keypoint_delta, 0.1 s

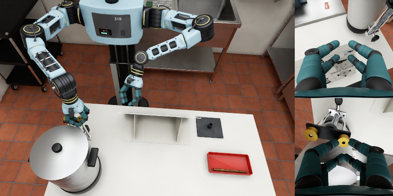R -286 781 407, 3 98 -20, 99 0 17, 16, tips 18 -17 129, 19 16 129, -19 4 126, -19 -4 126. L -73 787 520, -28 71 -65, -92 -1 40, 17, tips 19 17 131, 19 -17 131, -19 -17 131, -19 17 131. Base. Camera 1984, 2 82 57, 100 -3 0

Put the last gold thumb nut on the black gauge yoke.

R505500501484499520450499487t500535478i500450450m500461460r500539460 L500500501496500501504500497t500500501i500500500m500500500r500500500 B500500500
